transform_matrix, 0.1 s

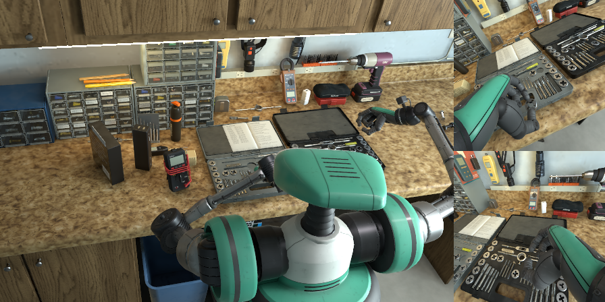R 553 -418 144, -1 67 -74, 100 1 0, 5, tips 17 32 107, 18 62 108, 6 43 74, -10 40 66, -21 39 59. L 407 -66 72, -2 -34 -94, -100 3 0, 10, tips 18 -28 107, 18 -63 108, 6 -44 66, -10 -41 59, -22 -41 53. Base. Camera -490 407 1070, 72 -23 -66, -24 -97 8
right matrix: -0.005 1.000 -0.007 0.553 0.744 0.008 0.669 -0.418 0.669 -0.002 -0.744 0.144; gripper: 0.005; thumb: 0.017 0.032 0.107; index: 0.018 0.062 0.108; middle: 0.006 0.043 0.074; ring: -0.010 0.040 0.066; little: -0.021 0.039 0.059
left matrix: -0.027 -1.000 -0.015 0.407 -0.941 0.031 -0.337 -0.066 0.338 0.005 -0.941 0.072; gripper: 0.010; thumb: 0.018 -0.028 0.107; index: 0.018 -0.063 0.108; middle: 0.006 -0.044 0.066; ring: -0.010 -0.041 0.059; little: -0.022 -0.041 0.053
base: 0.000 0.000 0.000

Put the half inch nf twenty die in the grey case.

right matrix: -0.005 1.000 -0.007 0.553 0.743 0.008 0.669 -0.419 0.669 -0.002 -0.743 0.143; gripper: 0.006; thumb: 0.017 0.032 0.106; middle: 0.006 0.044 0.074; ring: -0.010 0.041 0.066
left matrix: 0.079 -0.997 0.023 0.433 -0.938 -0.082 -0.337 -0.079 0.338 0.005 -0.941 0.069; gripper: 0.008; thumb: 0.017 -0.030 0.106; index: 0.019 -0.060 0.106; little: -0.021 -0.041 0.053
